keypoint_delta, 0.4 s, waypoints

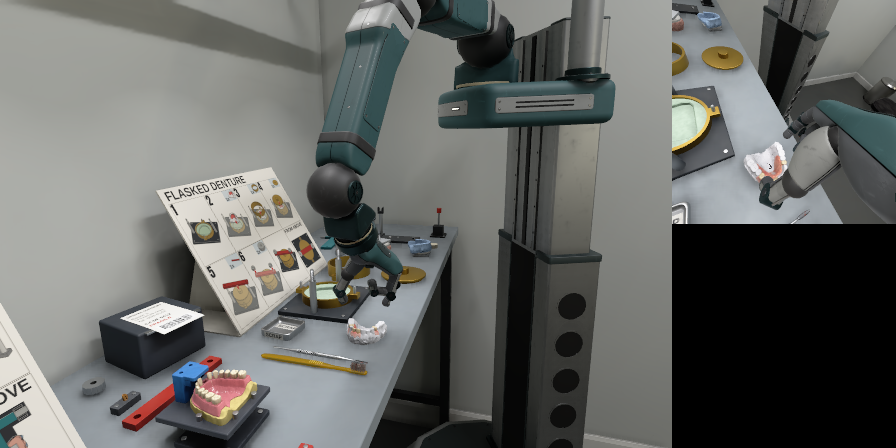R 37 292 702, -29 91 29, 93 19 31, 43, tips 15 8 119, 15 89 124, 6 44 75. Base. Camera 364, -1 22 98, 100 4 0

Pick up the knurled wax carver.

R506510477496475542446486498t501516487i502480483m500499501 B500500500
